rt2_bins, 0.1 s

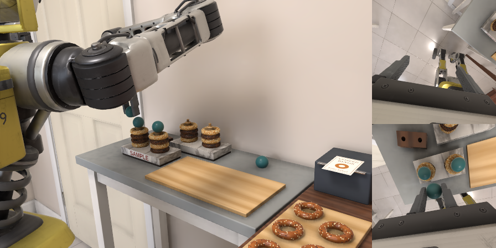R 421 -26 992, 13 -5 -99, -37 -93 0, 34. L 300 269 1140, 0 0 -100, 0 -100 0, 110. Base. Camera -439 -580 1233, 88 39 -28, 39 -92 -6

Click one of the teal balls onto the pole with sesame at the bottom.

0 141 114 131 128 128 128 253 128 128 128 128 128 128 0 128 128 128
